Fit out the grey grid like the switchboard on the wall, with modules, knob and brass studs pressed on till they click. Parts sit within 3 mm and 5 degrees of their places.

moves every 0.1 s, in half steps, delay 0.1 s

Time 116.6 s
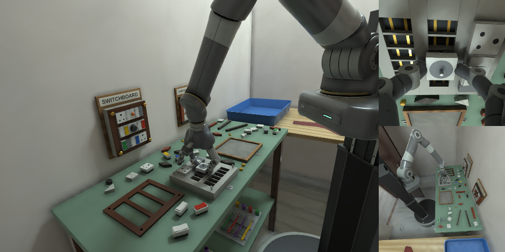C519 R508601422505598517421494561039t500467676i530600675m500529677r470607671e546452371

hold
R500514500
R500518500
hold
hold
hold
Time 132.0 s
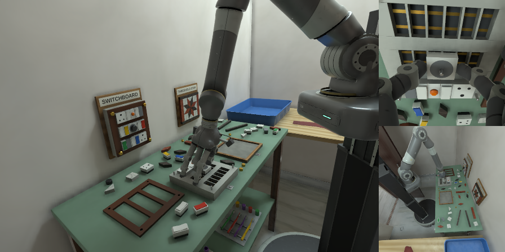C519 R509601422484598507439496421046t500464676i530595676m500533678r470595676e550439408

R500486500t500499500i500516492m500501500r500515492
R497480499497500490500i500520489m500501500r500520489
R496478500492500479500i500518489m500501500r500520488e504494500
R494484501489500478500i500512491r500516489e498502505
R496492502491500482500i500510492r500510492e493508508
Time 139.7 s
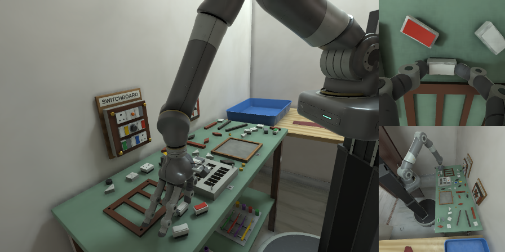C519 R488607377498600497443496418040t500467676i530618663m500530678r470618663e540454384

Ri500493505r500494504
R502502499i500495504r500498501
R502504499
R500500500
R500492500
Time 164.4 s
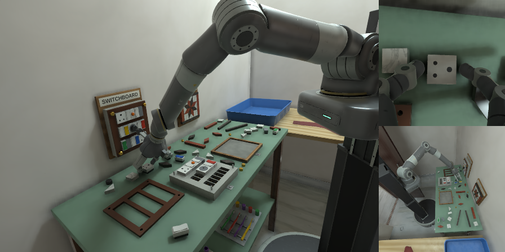C519 R446608443459585534559497581052t500461676i530625657m500537678r470624657e531483372

R501502502t500506499i500496504m500491498r500496503
Rt500505500i500499500m500495500r500501500
R500502500i500500499
Rt500503499i500501499m500496499r500501499
R502496499t500507498i500496504m500488497r500494505
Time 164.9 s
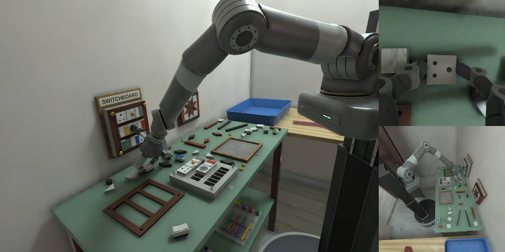C519 R446608443459585534559497581042t500467676i530623658m500531678r470625657e530483372

R505486497t500511497i500494505m500481494r500493506
R512468492t500512497i500493506r500492506
R516450488t500513496i500492506m500481494r500492506
R518430487500496500500i500492506r500492506
R524422490498492496500i500492506r500492505
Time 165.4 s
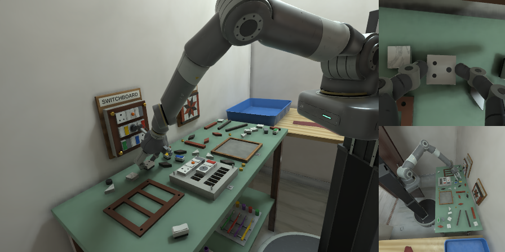C519 R449600441459585533558497581039t500467676i530615664m500530678r470615665e535473370

R543438492498480492500t500513497i500492505r500492505
R562460490498468487500i500492505r500492505
R568476489497464488500i500492505r500492505
R570488488495462489500i500492504r500492505e533420595
R569496486495462489500i500494503r500492504e532438587
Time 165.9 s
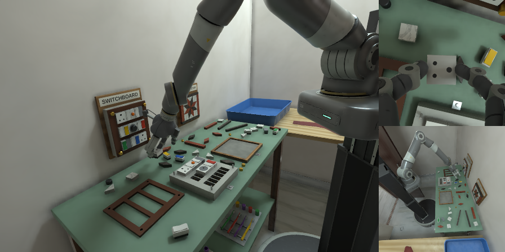C519 R463587437458588522536494593039t500467676i530604672m500530678r470603672e544448387

R569500486496462491500e529452573
R567500487496462493500i500496502r500496502
R564502486496464495500e519476526
R566502485496464495500e518482518
R575502485494458496500
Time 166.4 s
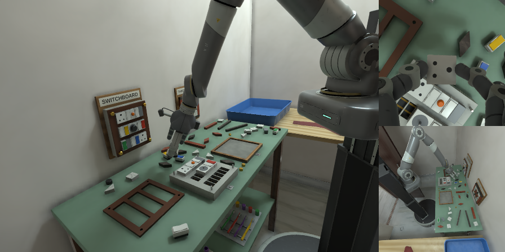C519 R481586433459591504501496600039t500467676i530597676m500530678r470596676e551438399

R585502487495452498500
R593502485494448501500
R598502481493446504500
R601502479493444508500
R600502482494444510500
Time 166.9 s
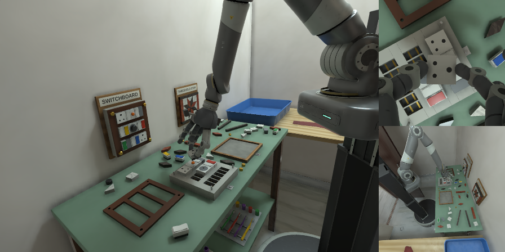C519 R506587428461590481455499589039t500467676i530596676m500530678r470595676e557433410

R592508484494450510500
R579514484492458511500
R556524488493470508500
R537532493495480504500
R519530497498490501500
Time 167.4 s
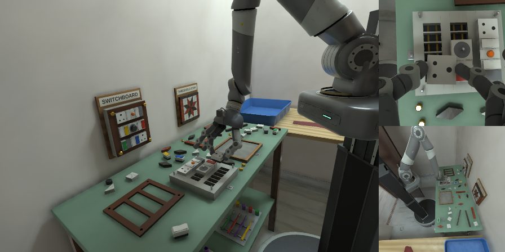C519 R527590423463585462425497566039t500467676i530596676m500530678r470595676e555437423

R506522499
R501512502
R501504502500500500500
R500500500
hold
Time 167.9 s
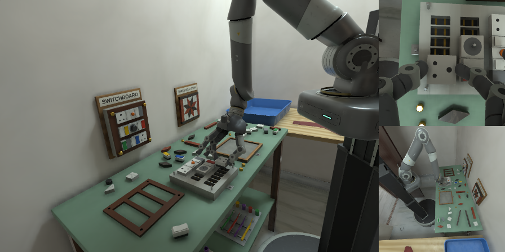C519 R528594423464585461423497563039t500467676i530596676m500530678r470595676e553440425

hold
R500504500
R502508499
R501516497501500502500
R499522498
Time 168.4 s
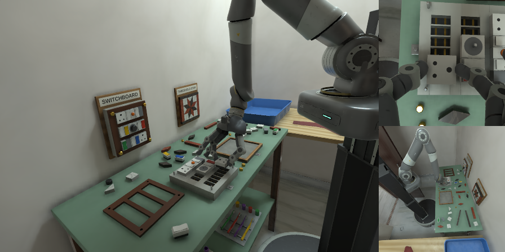C519 R528596423464585461423496563039t500467676i530596676m500530678r470595676e552442425

R500526500
R500526500
R500520500
R496518497
hold
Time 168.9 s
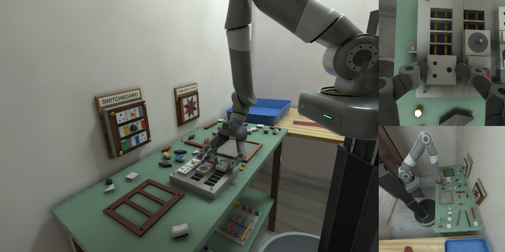C519 R529601423463585462423495564039t500468676i530596676m500530677r470598675e548446427

hold
R497504499
R497498499
R498486496
R498474496
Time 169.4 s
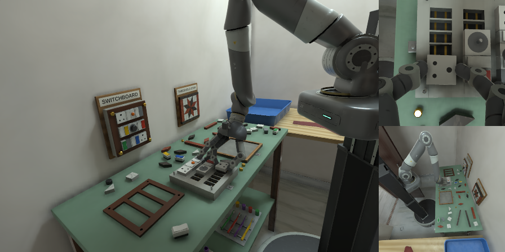C519 R529600423463585462423496564039t500467676i530596676m500530677r470597676e549445426

R498474496500496500500
R500484500
R498492501
hold
hold
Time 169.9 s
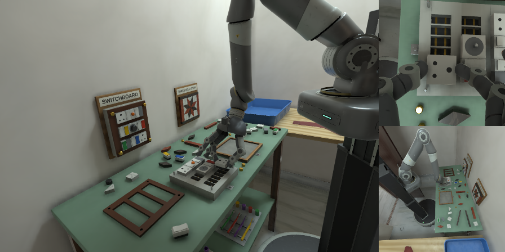C519 R528596423464585461422496563039t500467676i530596676m500530677r470596676e552441425

hold
R501502502
R500506500
R500514500502500499500
R500520500
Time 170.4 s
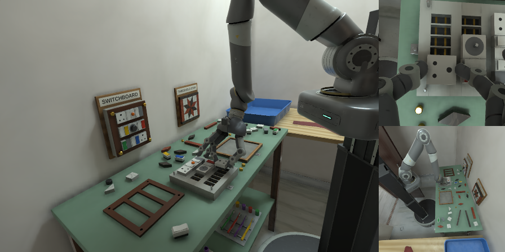C519 R528597423464585462422496563039t500467676i530596676m500530677r470596676e551443425

R502522499
R500520500
R497520499
R496516497497498499500
hold
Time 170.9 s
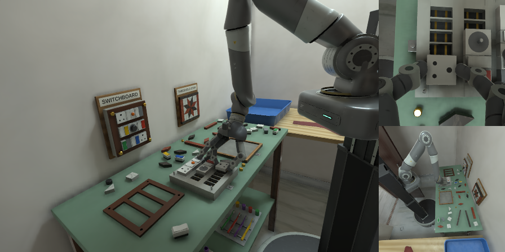C519 R529601423463585463423495564039t500467676i530596676m500530677r470598675e548446426

hold
R496504497
R496498497
R496486497
R498474496
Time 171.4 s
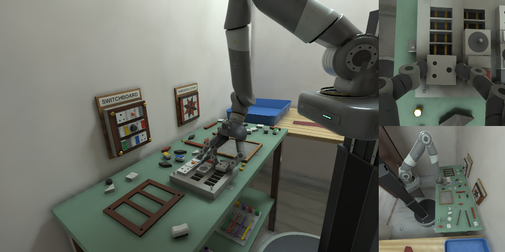C519 R529600423464585462423496564039t500467676i530596676m500530677r470597676e549445426

R498474496
R499482498
hold
hold
hold
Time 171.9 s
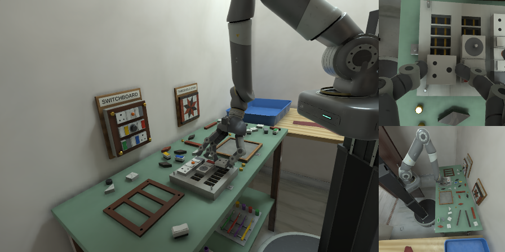C519 R528596423464585462422495563039t500467676i530596676m500530677r470596676e552441424

hold
R500504500
R500508500502500499500
R500510500
R500512500
R501512502
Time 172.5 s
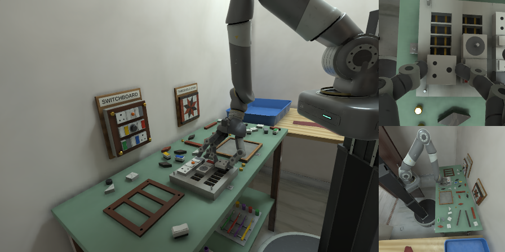C519 R528598423464586462422495563039t500467676i530596676m500530677r470596676e550443425

R500508500
R500506500
hold
hold
R499502498
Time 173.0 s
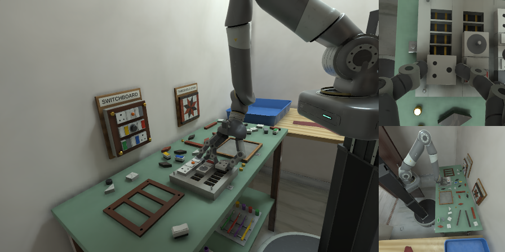C519 R528599423464586463423494563039t500467676i530596676m500530677r470596676e549444425

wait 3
R500504500
hold
R499504498
hold
R499504498
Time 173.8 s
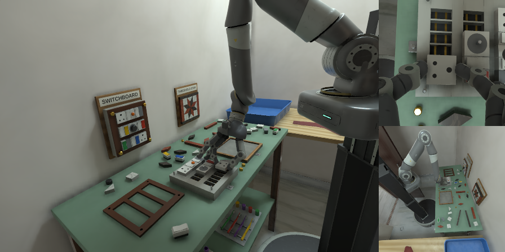C519 R529599423464586463423494563039t500467676i530596676m500530677r470596676e549444425

hold
R497504499
R497506499
R497504499
R497500499
R500502500
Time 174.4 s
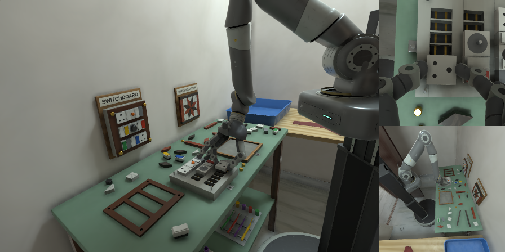C519 R529600423463586464423494563039t500467676i530596676m500530677r470596676e549444425

R500504500
R499506498
R499506498
hold
R500506500
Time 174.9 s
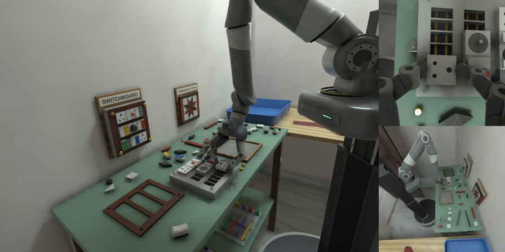C519 R529600423463586464423494563039t500467676i530596676m500530677r470597676e549445425

hold
R499506498
R499506498500498500500
R499506498501500502500
R499506498498500501500
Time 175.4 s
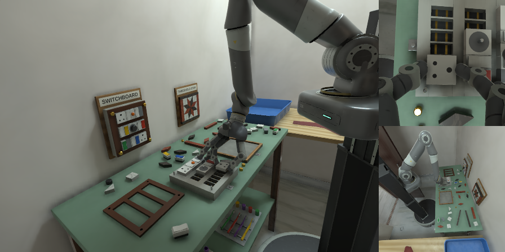C519 R529601423463585464423493563039t500467676i530596676m500530677r470597676e548446426

R500506500496500495500
R500508500492500493500
R499506498492498493500
R500506500492496493500
hold
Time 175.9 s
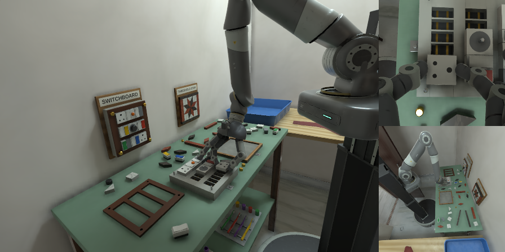C519 R529601423466585459422499563039t500467676i530596676m500530677r470598675e548446427

R497506499496496497500
R497504499
R498502496
R500504496
R501506497
hold
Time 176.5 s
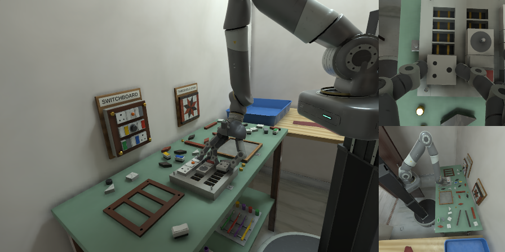C519 R529601423467585459422499562039t500467676i530596676m500530677r470598675e548446427

R499506498
R497504499
hold
R496502502
R497500499
R500500496
R502504495
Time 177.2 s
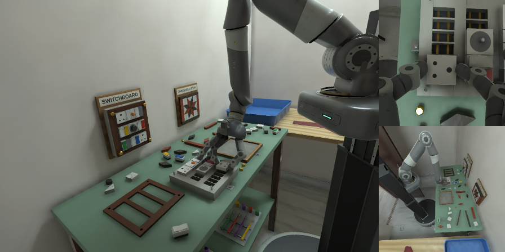C519 R529600423467585459422500563039t500467676i530596676m500530677r470598675e549446427

hold
R499506498
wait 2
R496504497
R494502496
R495502498
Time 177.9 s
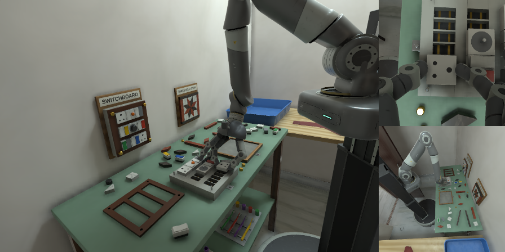C519 R529600423467585459422500563039t500467676i530596676m500530677r470599675e548446427

R494500496
R495500498
R497502499
R499504498
R499506498
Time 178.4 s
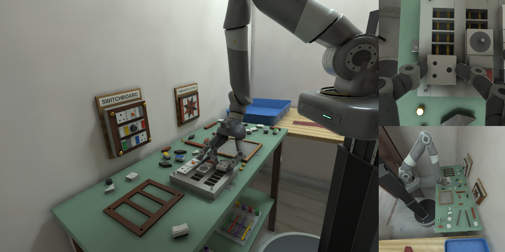C519 R529600423467585459422500563039t500467676i530596676m500530677r470598675e549446427

R499506498
hold
R495502498
R497502499
hold
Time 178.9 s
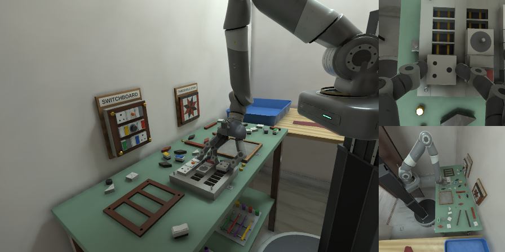C519 R529600423467585459422500563039t500467676i530596676m500530677r470597675e549446427

R499506498
hold
R500506500
hold
R496502502
R494502501
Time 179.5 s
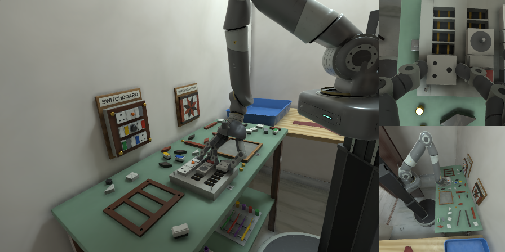C519 R529600423467585459422499562039t500467676i530596676m500530677r470597675e549446427

R494502501
R500500500
R502502499
R502504499
R500506500
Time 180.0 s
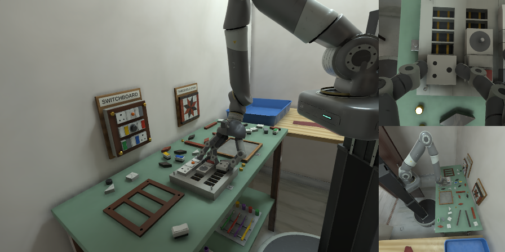C519 R529600423467585458422500562039t500467676i530596676m500530677r470597675e549446428

R500506500
hold
R498504501
R500502500
hold
R499500498
R501500497
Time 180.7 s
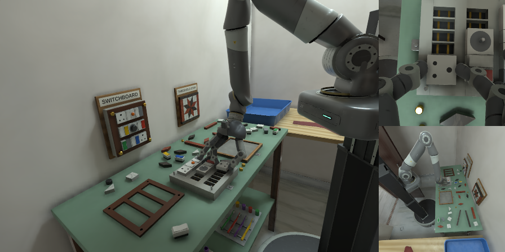C519 R529600423467585459421500562039t500467676i530596676m500530677r470597675e549446428

R503500496
R502498495
hold
R498502496
R498506496
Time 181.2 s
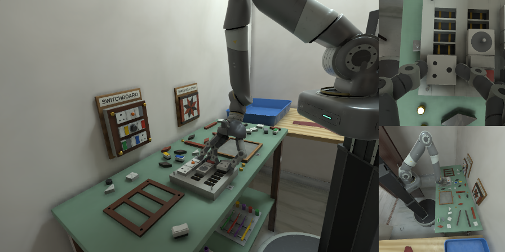C519 R530600423468585458422501562039t500467676i530596676m500530677r470598675e549446427

R499506498
hold
R498504496
R496500495
hold
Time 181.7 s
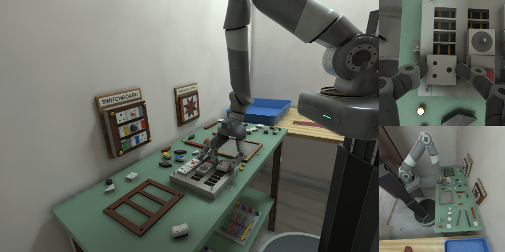C519 R530600423467585459422500563039t500467676i530596676m500530677r470599675e549446427

hold
R493498495
R496500495
R499502498
R499504498
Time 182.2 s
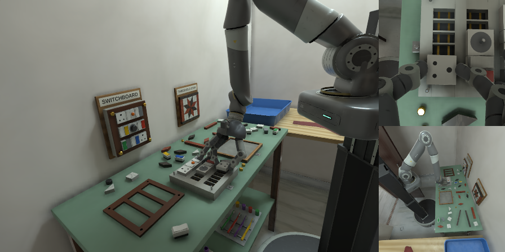C519 R529600423467585459423501563039t500467676i530596676m500530677r470598675e549446427

R499506498
R499506498
hold
R494502496
hold
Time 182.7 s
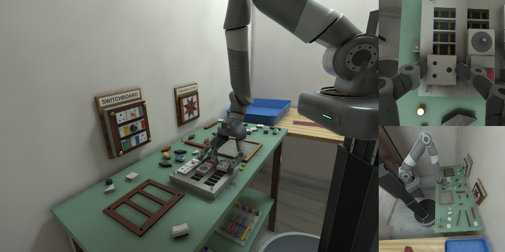C519 R530600423467585459422500563039t500467676i530596676m500530677r470598675e549446427

R499502498
R499504498
R499506498
R499506498
hold
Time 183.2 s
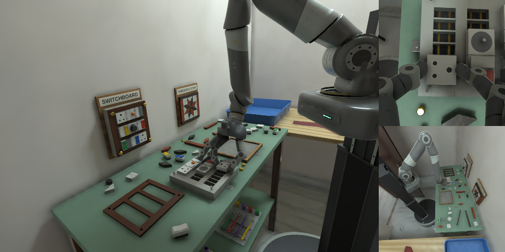C519 R530600423467585459422500563039t500467676i530596676m500530677r470598675e548446427

R495504498
R497502499
R500504500
hold
R501506497
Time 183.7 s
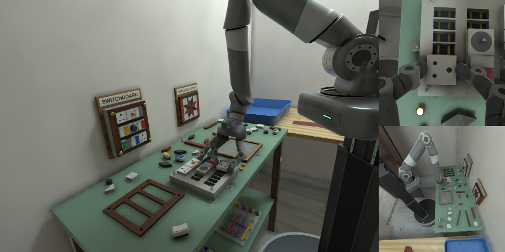C519 R530600423467585459422500562039t500467676i530596676m500530677r470598675e549446427

hold
R497506499
R496502500
R497502499
R501504497
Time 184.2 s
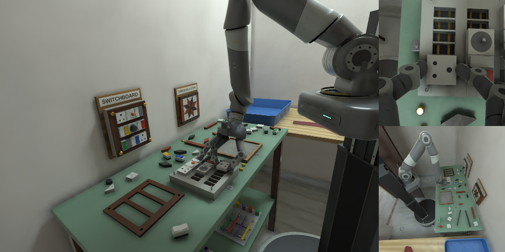C519 R529600423467585459422500562039t500467676i530596676m500530677r470598675e549446427

R501506497
hold
R500508500
R498506501
R498504501
hold
R499504498
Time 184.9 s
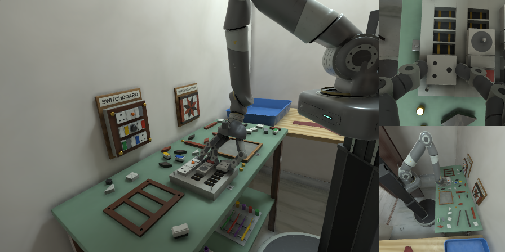C519 R530600423467585459422500562039t500467676i530596676m500530677r470598675e549446428

hold
R501504497
hold
R498504501
R497502504
R495502503
R495500503
R495502504
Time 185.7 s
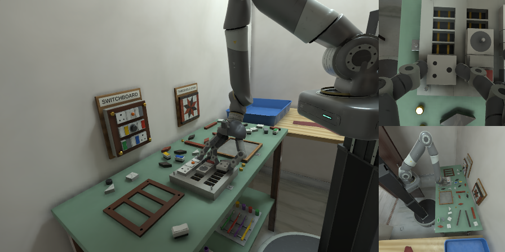C519 R529600423467585459422500562039t500467676i530596676m500530677r470596676e549446428

R495502503
R496500502
R500500500
hold
R502498499
R502500499
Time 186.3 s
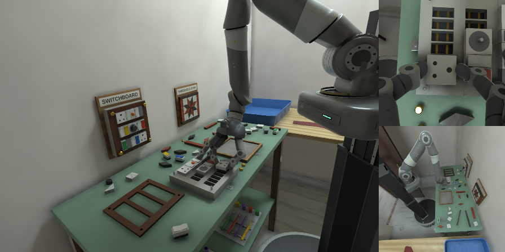C519 R529600424467585458421501562039t500467676i530596676m500530677r470596676e549445428

R502504499
hold
R502504499
R500504500
R500504500
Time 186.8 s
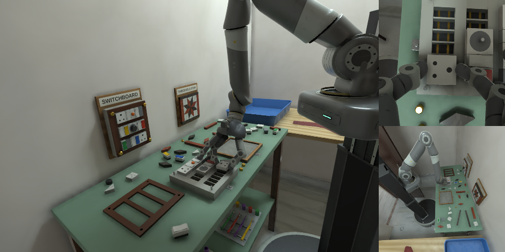C519 R529600424467585458421500562039t500467676i530596676m500530677r470597676e549446428

hold
R502502499
R502500499
R502500499
R503498496
R502498495
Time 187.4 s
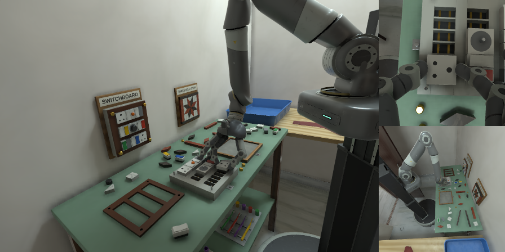C519 R530600423468585458421501562039t500467676i530596676m500530677r470597676e549446428

R501502497
R499504498
R499504498
R500504500
R500504500
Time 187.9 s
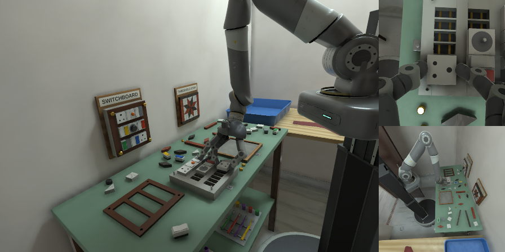C519 R530600423467585458421500562039t500467676i530596676m500530677r470597675e549446428

R497504499
R499502498
R498500496
hold
R496498495
R497500495
R497502495
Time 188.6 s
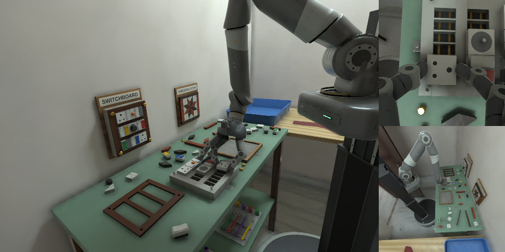C519 R530600423467585458422501563039t500467676i530596676m500530677r470597675e549445427

R499504498
R500506500
hold
R499506498
R499506498
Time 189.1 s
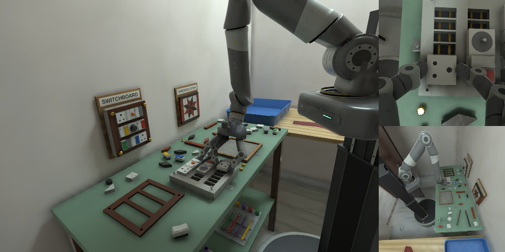C519 R530600423467585459422500562039t500467676i530596676m500530677r470598675e549446427

R499508498
R501508497500500500500
R501508497504502503500
R501506497506502504500
R501504497506498504500
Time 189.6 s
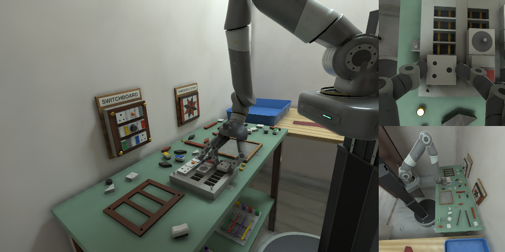C519 R530601422464585463423495563039t500467676i530596676m500530677r470596676e549446427

R500506500501496502500
R498506501497496499500
R500502500
R500502500
R498502501500498500500
